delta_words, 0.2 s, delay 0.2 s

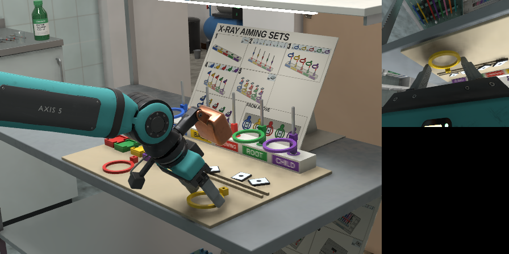R 6 511 1155, 46 82 34, -59 0 81, 73. Camera 545, -1 31 95, 100 4 0

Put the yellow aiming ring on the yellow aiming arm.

R left 4 up 45 away 84 ccw 2 close 10
